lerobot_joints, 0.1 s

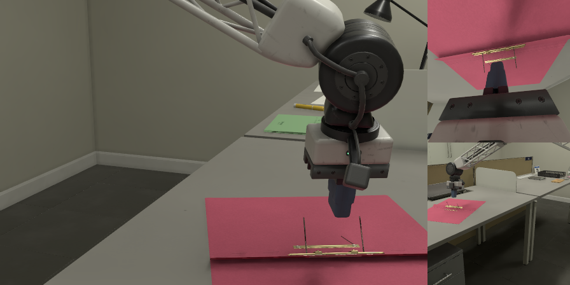R joints -16 46 13 62 13 62 77, 1085 339 842, -7 19 -98, -93 -38 0, 0. Camera 1141 -317 1079, -32 92 -24, 94 33 0
{"j1.pos": -15.7, "j2.pos": 45.7, "j3.pos": 12.7, "j4.pos": 61.6, "j5.pos": 13.3, "j6.pos": 62.0, "j7.pos": 77.1, "grip.pos": 0}

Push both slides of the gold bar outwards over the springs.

{"j1.pos": -16.1, "j2.pos": 46.6, "j3.pos": 13.2, "j4.pos": 61.5, "j5.pos": 13.5, "j6.pos": 60.6, "j7.pos": 77.2, "grip.pos": 0}
